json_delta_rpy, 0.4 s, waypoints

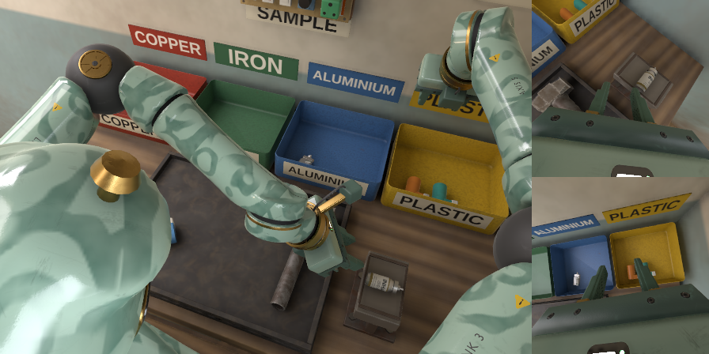R 736 -217 254, 50 7 -86, 16 -99 1, 48. L 450 -170 119, 40 -51 -76, -81 -58 -4, 37. Base. Camera 86 -189 711, 58 29 -76, 45 -89 0

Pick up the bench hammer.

{"right": {"position": {"x": 0.2, "y": -0.2, "z": -0.2}}, "left": {"position": {"x": 0.5, "y": 31.8, "z": -10.9}, "rotation": {"roll": -2.2, "pitch": -2.8, "yaw": 16.5}, "grip": 0.36}, "base": {"forward": 0.1, "left": 0.0, "turn_left": 0.0}}
